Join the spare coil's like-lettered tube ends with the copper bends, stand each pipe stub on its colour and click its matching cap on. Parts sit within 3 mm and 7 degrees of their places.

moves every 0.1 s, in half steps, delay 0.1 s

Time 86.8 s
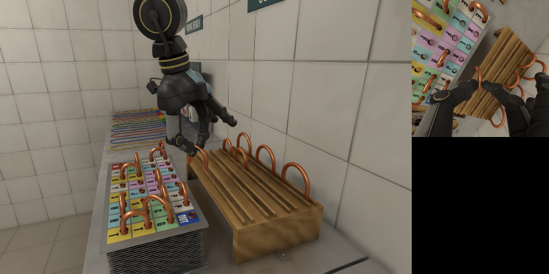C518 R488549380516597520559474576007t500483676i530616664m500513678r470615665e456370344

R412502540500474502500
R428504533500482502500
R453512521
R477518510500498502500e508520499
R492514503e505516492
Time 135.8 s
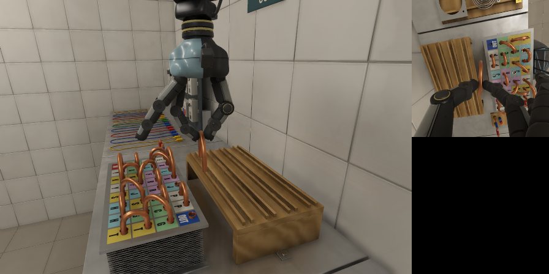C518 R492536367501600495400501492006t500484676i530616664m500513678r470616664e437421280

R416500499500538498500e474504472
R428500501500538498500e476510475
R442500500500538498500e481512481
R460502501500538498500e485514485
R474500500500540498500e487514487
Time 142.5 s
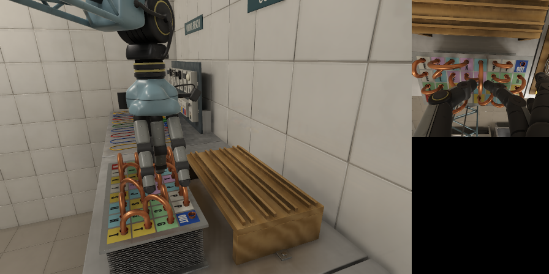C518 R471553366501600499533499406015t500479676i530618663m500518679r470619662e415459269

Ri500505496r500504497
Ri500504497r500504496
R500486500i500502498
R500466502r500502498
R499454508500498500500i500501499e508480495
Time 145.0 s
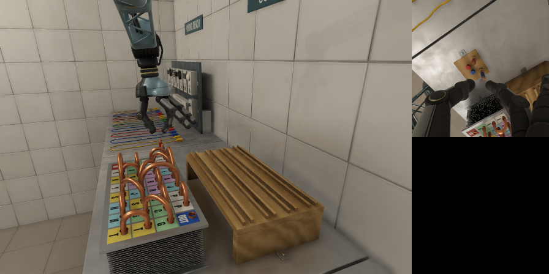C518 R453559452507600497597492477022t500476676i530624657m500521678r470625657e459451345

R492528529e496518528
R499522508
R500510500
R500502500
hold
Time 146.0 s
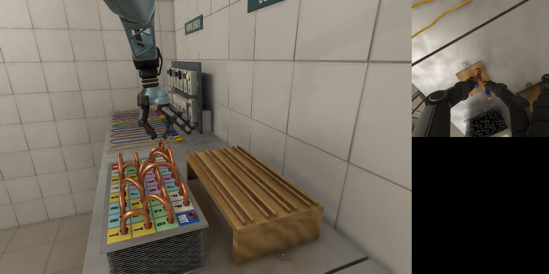C518 R452568460508600498598492482022t500476676i530624657m500521678r470625657e458456354

R500530498
R500524498e501500508
R500518500e505488514
R502510500e507482514
R500504500e505488508
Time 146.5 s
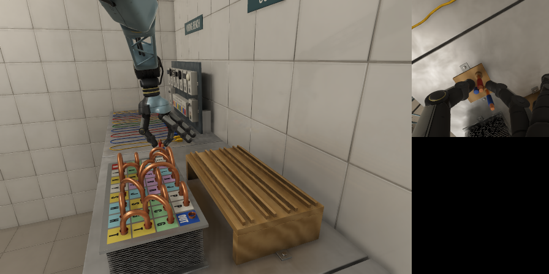C518 R452576460508600498598492482022t500476676i530624657m500521678r470625657e458457357

hold
hold
Rt500501500m500499500
Rt500505500m500496500
R500500500
Rt500505500m500496500
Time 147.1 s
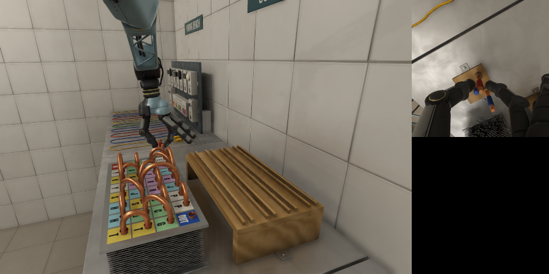C518 R452576460508600498598492482020t500477676i530624657m500520678r470625657e459456358

Rt500505500m500496500
Rt500505500m500496500
Rt500502500m500499500
Rt500501499i500498502m500498499r500498502
R500498500i500495504m500497499r500495504
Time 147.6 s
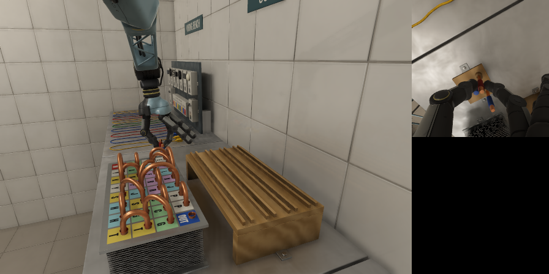C518 R452576460508600498598492482011t500483676i530624657m500517678r470625657e459456358

R500480500t500502499m500495498r500494505
R500460498m500496499r500494505
R497450486500496500500i500496503r500496503
R492448472500492500500e508468465
R489448447500484500500e508458439
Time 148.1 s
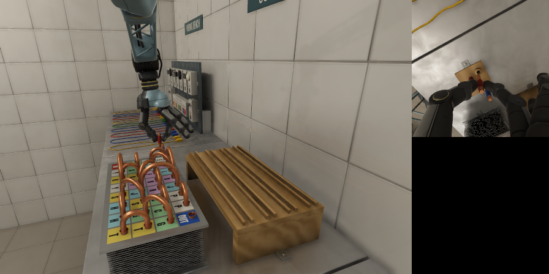C518 R451568458509600499598491484010t500483676i530618662m500516678r470617663e460451356

R483452423500476500500e505454424
R480460409500470500500i500499501r500499501
R478466405498468502500
R478468403498466502500e494440412
R478470401498464500500e488444411
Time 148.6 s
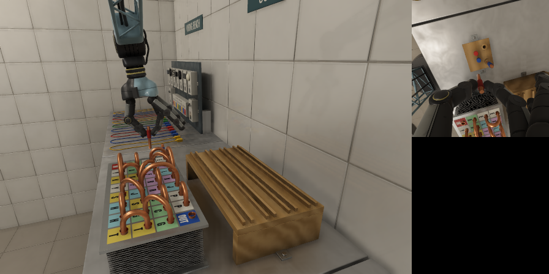C518 R446557436509600501599491508010t500483676i530616664m500516678r470616664e461437336

R477472399500466500500e482444409
R480474401500466502500e478438415
R480476401498466502500e475436417
R478476403498468500500
R480480413498476500500
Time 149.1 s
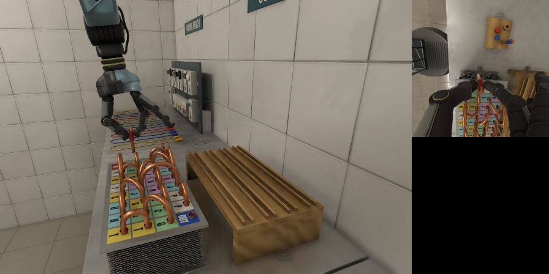C518 R441549410509599505591490540010t500483676i530616664m500516678r470615664e456422312

R483486429498484502500
R491500456
R495510478
R498510494
R500504498
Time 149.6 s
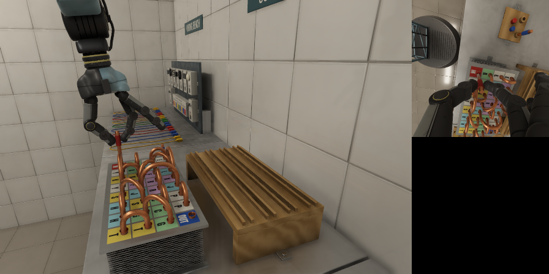C518 R437548396508600505587490549010t500483676i530616664m500516678r470615664e450413300

hold
hold
R500506504500500498500
R500512506
R500514504500500498500
R500512502
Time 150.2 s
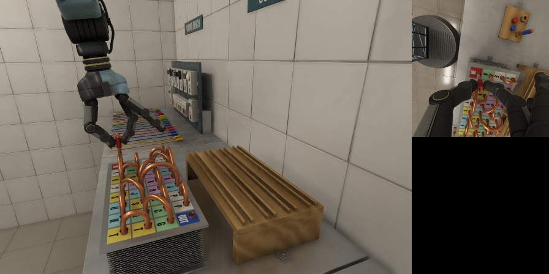C518 R438550397509599505587490549010t500483676i530616664m500516678r470615664e451414301

R500512500
R500514500
R500514500e498518496
R500512500
R500508500
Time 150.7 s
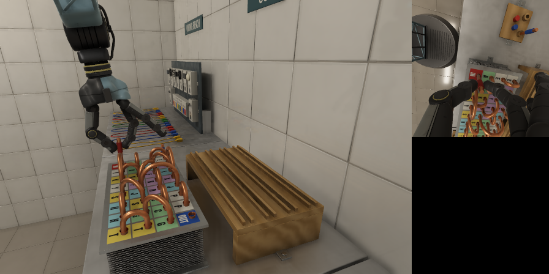C518 R438554397509599505587489549010t500483676i530616664m500516678r470615664e451418301

R500504500
hold
hold
hold
Rt500501500m500498500
Rt500501500m500499500
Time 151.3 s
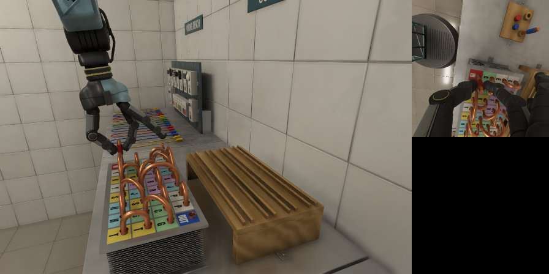C518 R438555397509599505587489549012t500482676i530616664m500517678r470615664e451419301

Rt500499500m500501500
hold
Rt500498500m500501500
Rt500498500m500502500
Rt500496500m500504500
Rt500496500i500503498r500503498
Ri500506495r500506495
Rt500498500i500506495r500507494
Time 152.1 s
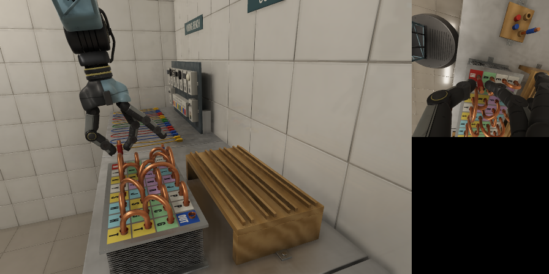C518 R438555397509599505587489549018t500478676i530617664m500520678r470616664e451419301

Ri500505495r500506495
Ri500504497
R500490500r500502498
R500470500i500502499
R500446500
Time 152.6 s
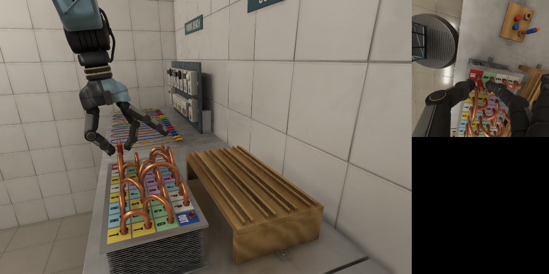C518 R438554397509599505587489549021t500477676i530624657m500521678r470624658e451419301

R500424502r500501499
R503416508i500501499e496426498
R507418522e499436508
R517436541
R524464565
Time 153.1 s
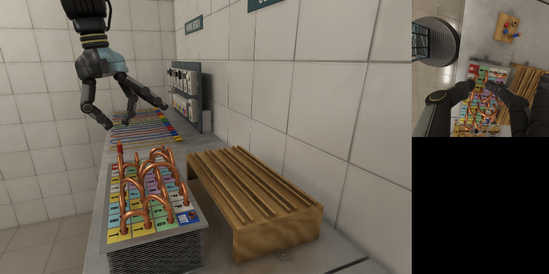C518 R438535399510599505587489548021t500477676i530623658m500521678r470624657e450402301

R531492582
R534516590e537530582
R534530590500500502500e535542580
R534540586e531546580
R532548584e525552581
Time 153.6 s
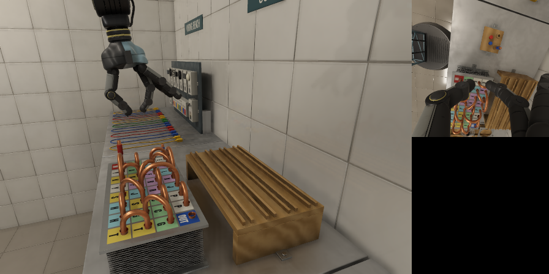C518 R446534420508600504587490549021t500477676i530623658m500521678r470624657e458404319

R531556582e521560581
R529562576500498500500
R526568566e512558567
R519578553e505570554
R514576537e501564540
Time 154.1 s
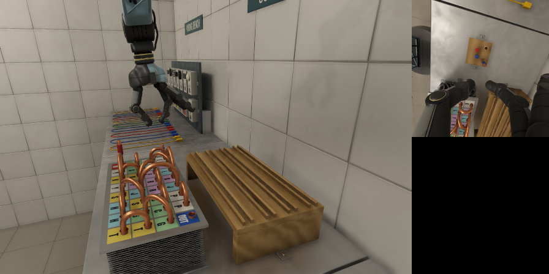C518 R454550441507600504587492549021t500477676i530623658m500521678r470624657e464419341

R509566521e498550528
R503552508
R500530500
R498512498
hold
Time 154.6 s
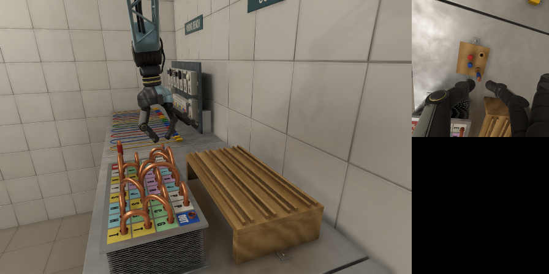C518 R456565447507600504587492549021t500477676i530623658m500521678r470624657e464431348

hold
hold
hold
R502514500
R502528500
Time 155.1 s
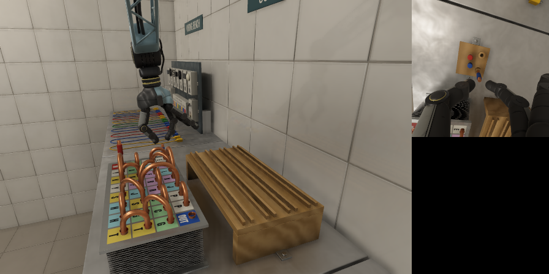C518 R456565446508600504587491549021t500477676i530623658m500521678r470624657e464432348

R500534500
R502532500e496528502
R500530498
R500526498
R500516500
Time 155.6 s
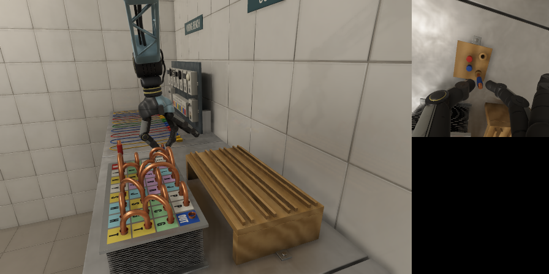C518 R456574446507600504587491549021t500477676i530623658m500521678r470624657e463438349

R500510500
R500506500
hold
hold
Rt500502500m500498500
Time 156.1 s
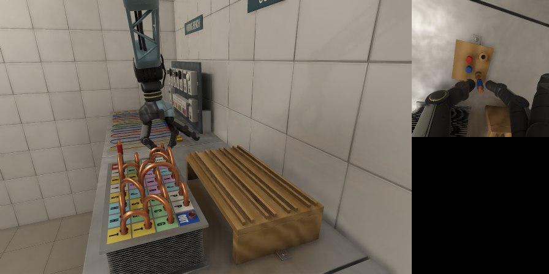C518 R456577446508600504587491549021t500477676i530623658m500521678r470624657e463439350

Rt500505500m500494500
Rt500505500
Rt500505500m500494500
Rt500505500m500494500
Rt500501500m500498500
R500496500t500502499i500499500m500496498r500498502
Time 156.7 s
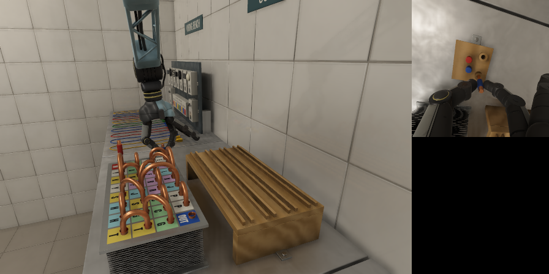C518 R456576446508600504587491549010t500482676i530623658m500515679r470624657e463439350

R500480500i500498501r500495504
R500458498i500498502r500494505e503474488
R502432494r500494505e505456482
R505414488500498500500e506438470
R508406471500496502500e503428460
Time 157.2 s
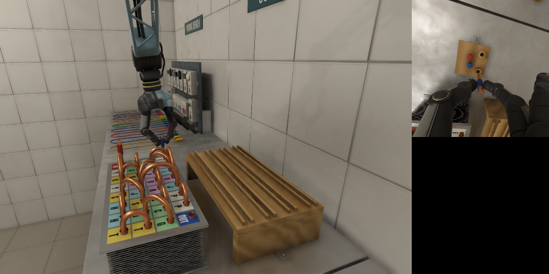C518 R457565446508600505586491549010t500482676i530619662m500515678r470618662e463433348

R513410455500494502500i500499500m500497499r500498502e499424446
R520418437500492502500
R523430422500492502500
R527442414500492500500e478440415
R528454410498490500500e474448413
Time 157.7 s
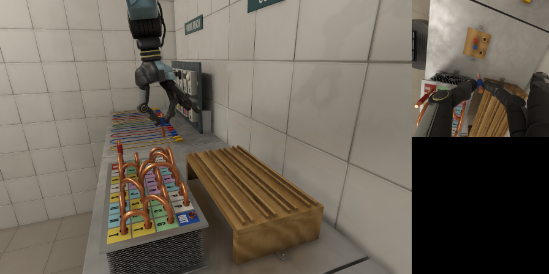C518 R461544430507600506583491555010t500482676i530614666m500515678r470616664e462413332

R530462404498490502500r500501499e471448418
R532468402500492502500e464450414
R532476402500492500500e463460420
R532480400498492500500r500499500e461464424
R534482400498490500500e459464428
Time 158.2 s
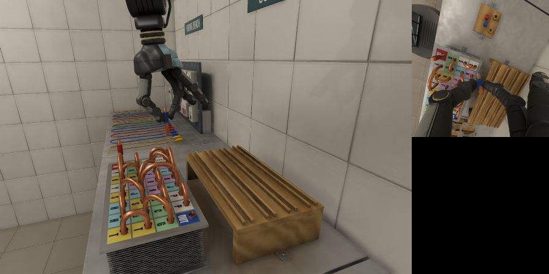C518 R470535405507600506578490562010t500482676i530613666m500515678r470617664e454400308

R531488398500490502500e455470429
R531488398500492502500e453472431
R531492398500492500500e454478437
R531496398500492500500e454482441
R531500398498492500500e454490441
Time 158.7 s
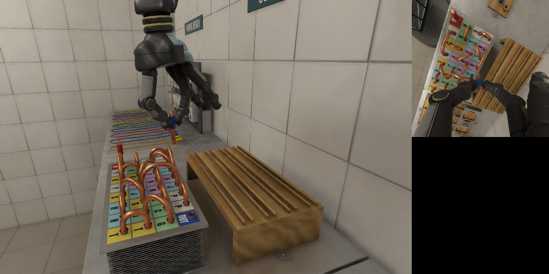C518 R479532377506600507572491568010t500482676i530613666m500515678r470615664e441392289

R531504398498492500500e456496447
R532512400500492500500e459502451
R530524404500492500500e465514456
R528536410500494500500e471526462
R523550428498494500500e486538477
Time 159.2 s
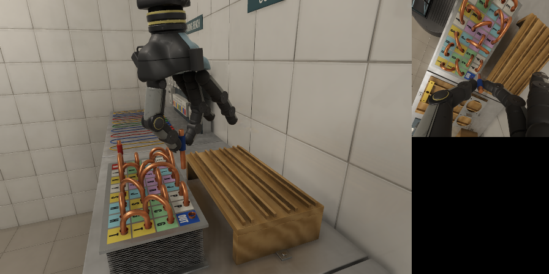C518 R487535350505600508567491574010t500482676i530613666m500515678r470615664e430392275

R515560449e497544488
R508556475
R504542494
R500522502500498498500
hold
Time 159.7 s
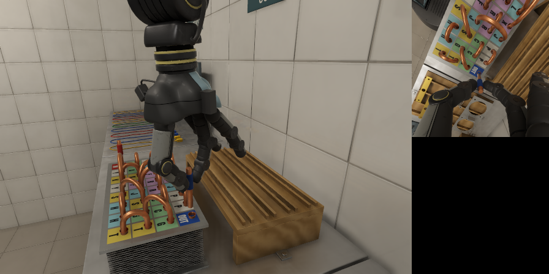C518 R490549341505600507565491575010t500482676i530613666m500515678r470615664e429402272

R498498498500500500500
hold
hold
R502506504498500500500
R504512506496500502500
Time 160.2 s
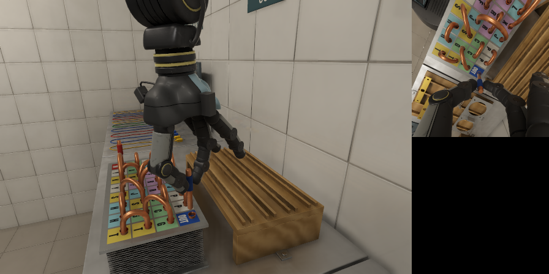C518 R490549341505600507565491576010t500482676i530613666m500515678r470615664e429402272

R502514504496500502500
R500512502
R498512500e500512498
R500512500e500516498
R500514502
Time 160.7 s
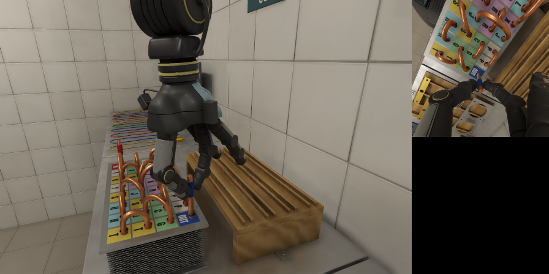C518 R490553342504600505565493576010t500482676i530613666m500515678r470615664e431404274

R500512502
R500508500
hold
hold
hold
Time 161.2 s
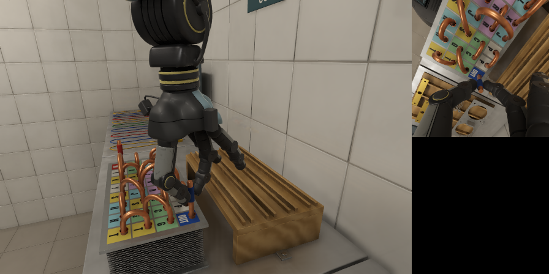C518 R490555342504600506565493576010t500482676i530613666m500515678r470615664e432407274

Rt500501500i500503498m500499500
Rt500499500i500501500m500499500
Rm500501500
Rt500499500
Rt500499500m500501500
Rt500498500m500502500
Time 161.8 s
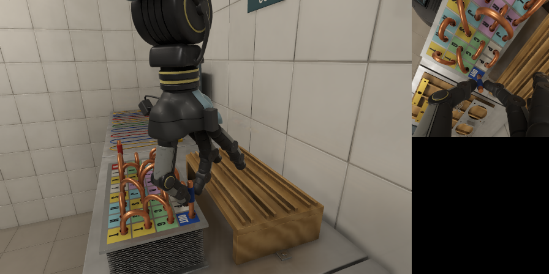C518 R491555342504600505565493576012t500480676i530614666m500516679r470615664e432407274

Rt500495500m500505500
Rt500496500i500506496r500505497
Ri500508494r500507495
Ri500509493r500507495
Ri500506495r500504496
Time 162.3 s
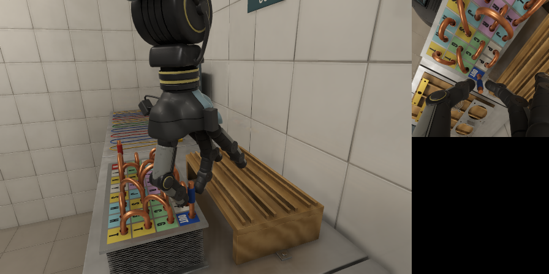C518 R491555342504600505565493576021t500476676i530618663m500521679r470620661e432407274

hold
R500496500i500502498r500502498
R500490500
R500484500
R498478502i500503497
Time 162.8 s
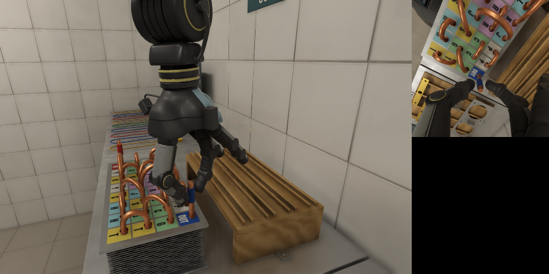C518 R491554342504600505565493576022t500476676i530623659m500521679r470625657e432406274

R498474502
R500470502e494480496
R500468500e492482495
R500468500e492480495
R500476500e494484496
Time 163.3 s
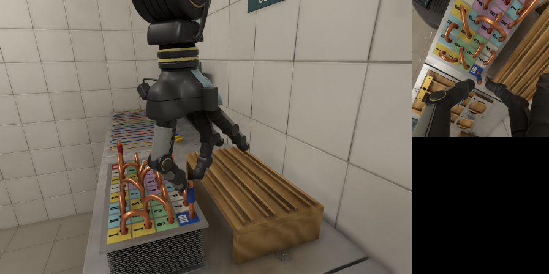C518 R491547342504600505565493576022t500476676i530622659m500521679r470625657e430400273

hold
hold
hold
hold
hold
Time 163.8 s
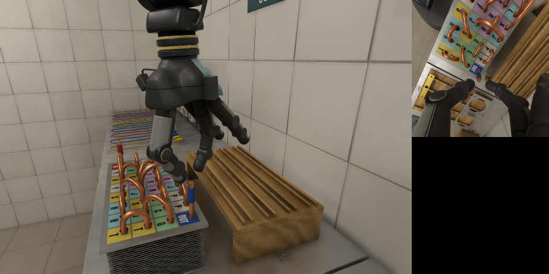C518 R491544342504600506565493576022t500476676i530622659m500521679r470625657e429398273

hold
Rt500496501i500501499m500505501
Rt500479506i500493505m500522505
Rt500457506i500480513m500543505
Rt500442500i500479513m500554501
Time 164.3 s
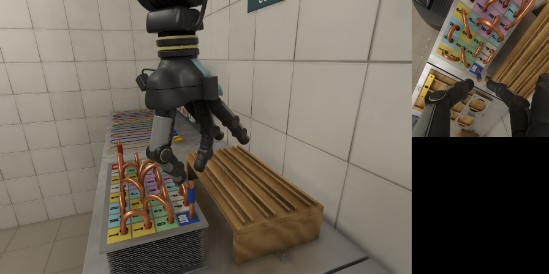C518 R491544342504600505565493576033t500471678i530620661m500527680r470625657e429398273

Rt500451495i500479510m500545495
Rt500470494i500489504m500530494
Rt500484495m500515495
Rt500490497
hold
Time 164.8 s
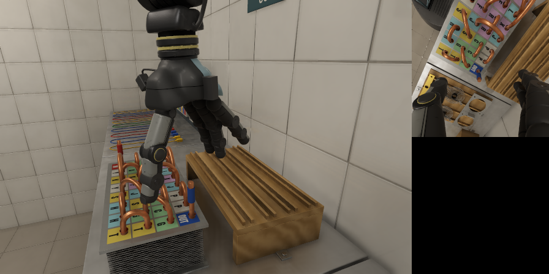C518 R491544342504600505565493576152t500413678i530590678m500588679r470625657e429398273

Rt500497499
hold
hold
hold
hold
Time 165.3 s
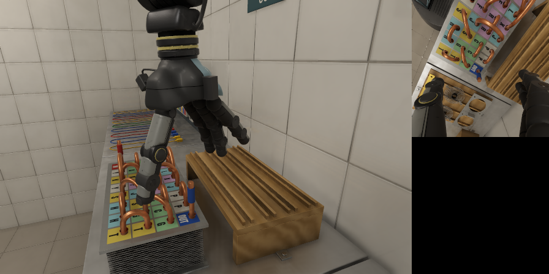C518 R491544342504600505565493576152t500407676i530591678m500590678r470625657e429398273

hold
hold
R498498502i500499500m500499500
R493498514500498500500t500504500i500496500m500496500
R488496531500496500500t500507500i500493500m500492500
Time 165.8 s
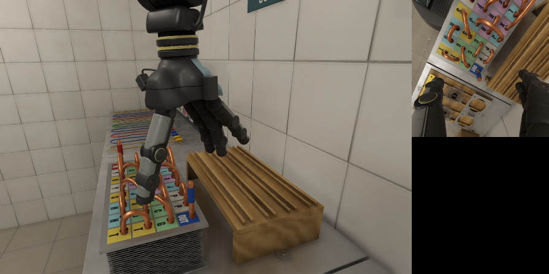C518 R490544342504600505565493576152t500407676i530590678m500590678r470625657e429398273

R485498545498494500500t500510500i500491500m500490500e519498521
R481498553498490500500t500510499i500490500m500490500e519500521
R476498562500488500500t500509499i500490500m500490500e522502525
R476498568500484500500t500508499i500489499m500490500e526498530
R473498574500480502500t500507500i500490500m500489500e530500536
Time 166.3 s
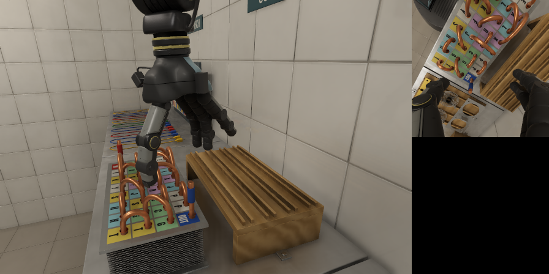C518 R486543354504600505559494580132t500420676i530576679m500576678r470625657e434398278

R473500576498476502500t500507500i500490500m500489500e533502540
R473500576498474500500t500507500i500490500m500488500e533504542
R473498574500474500500t500507500i500489500m500488500e531504542
R473498574500474502500t500508500i500489500m500488500e531502544
R471500576498472502500t500509500i500489500m500489500e533504550
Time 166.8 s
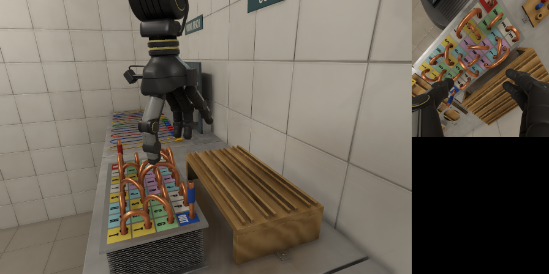C518 R479543374502600505540495591105t500430676i530561678m500559678r470625657e443398289

R473500576498472500500t500509500i500488500m500489500e534506556
R473500576500474500500t500510500i500488500m500488500e532506556
R473498576500474500500t500510500i500488500m500488500e530506554
R473500576500472500500t500510500i500488500m500488500e530508558
R473502576498472500500t500510500i500488500m500488500e530510562
